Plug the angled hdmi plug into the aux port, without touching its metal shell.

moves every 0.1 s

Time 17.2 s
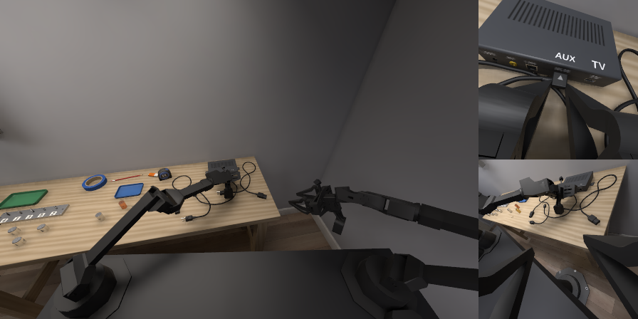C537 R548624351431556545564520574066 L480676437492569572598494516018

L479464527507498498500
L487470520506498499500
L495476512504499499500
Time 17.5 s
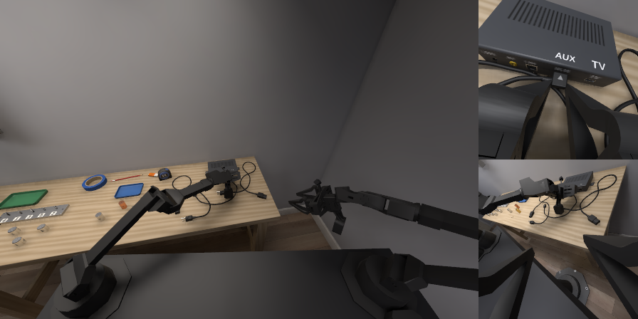C537 R548624351431556545564520574066 L480676437492569572598494517018

L505478505504501499500
L513479500504503499500
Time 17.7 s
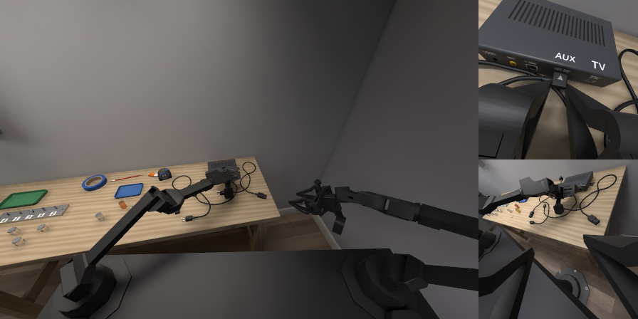C537 R548624350431556545564520574066 L480676436492570571598494517018

L511478501
L507478504504502498500
L506478504
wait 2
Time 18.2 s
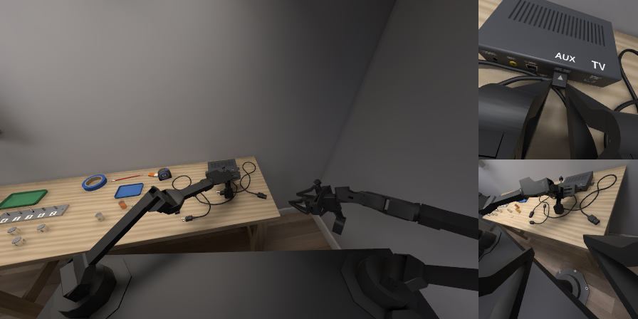C537 R548624350431556545564520574066 L480676436492570571598494517018

L506478504504502498527
hold
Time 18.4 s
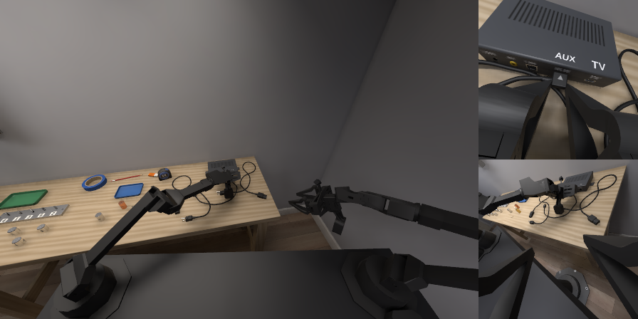C537 R548624350431556545564520574066 L481676436492570571598494517030

hold
hold
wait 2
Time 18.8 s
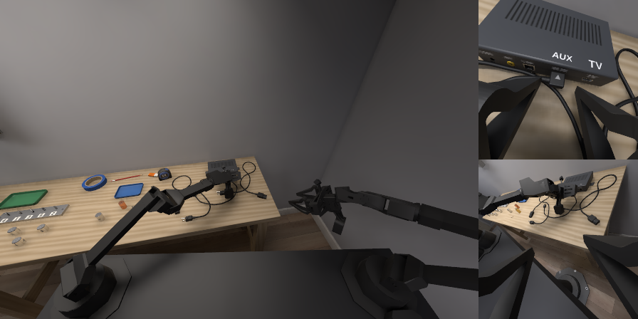C537 R548624350431556545564520574066 L481676436493569572598494516045

L505463500506500499520
L507448494509499499500
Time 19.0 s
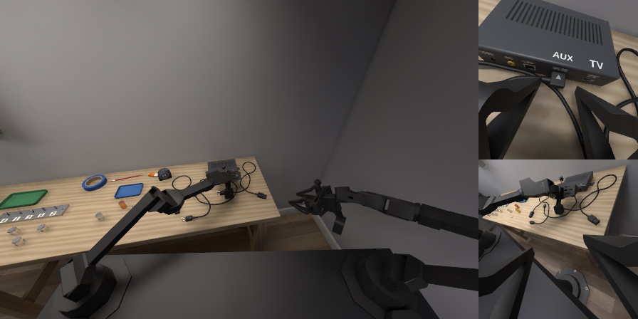C537 R548624350431556545564520574066 L481676436492569572599495516060

L509433485512498500500
L511417477514498500500
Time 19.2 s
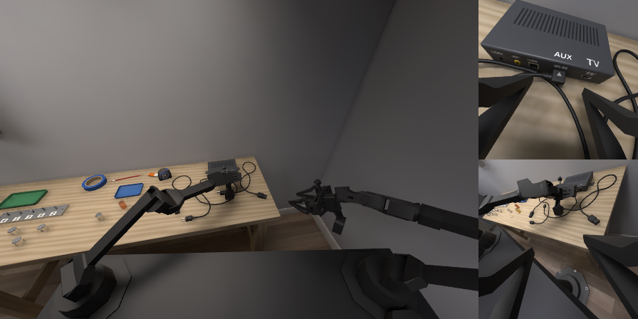C537 R548624350431556545564520574066 L481672433489566575598496517065

L511411468514498501500
L510411462512498500500
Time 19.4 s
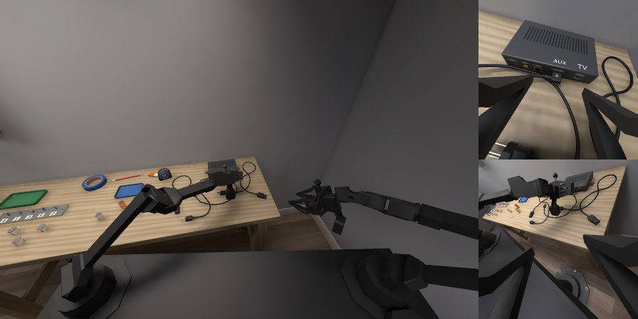C537 R548624350431556545564520574066 L482664428487561578598498518065

L509416462510498499500
L507423467508498498500
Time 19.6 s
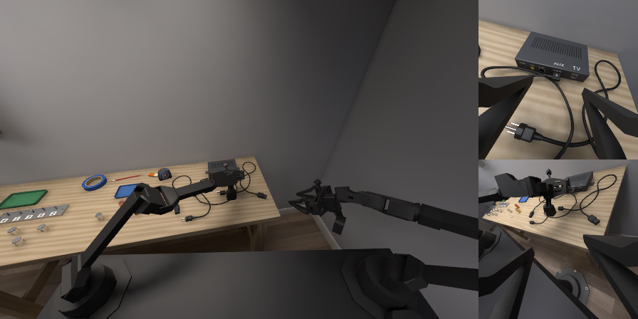C537 R548624350431556545564520574066 L484656422485559579598499519065

L505434475
L503445482
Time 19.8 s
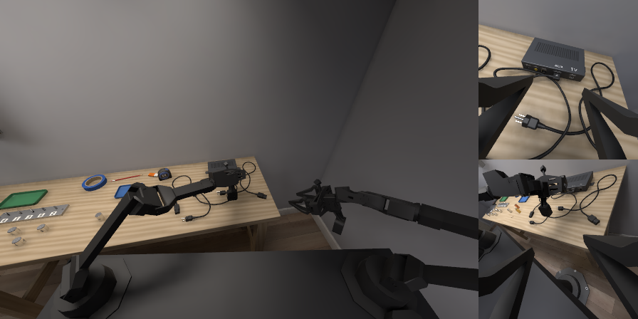C537 R548624350431556545564520574066 L484651418484558580598500520065

hold
L500461495
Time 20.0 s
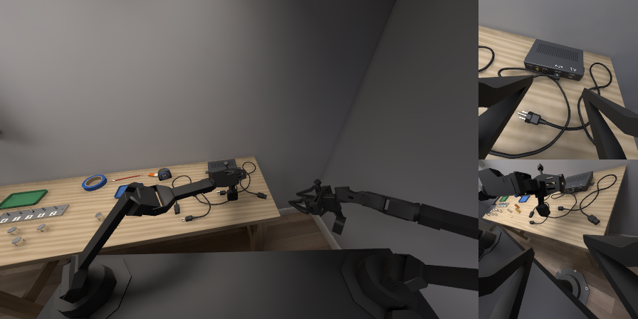C537 R548624350431556545564520574066 L485649416484558580598500520065

hold
hold
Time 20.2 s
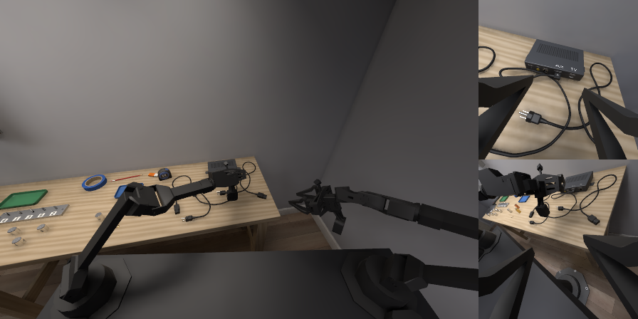C537 R548624350431556545564520574066 L484649416483558580598500520065

hold
hold
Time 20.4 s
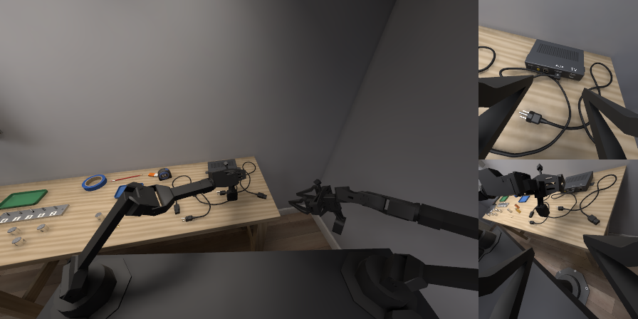C537 R548624350431556545564520574066 L484649416483558580598500520065

hold
hold
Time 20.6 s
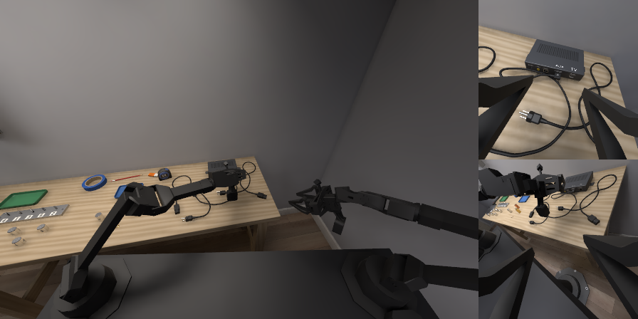C537 R548624350431556545564520574066 L484649416483558580598500520065

hold
hold
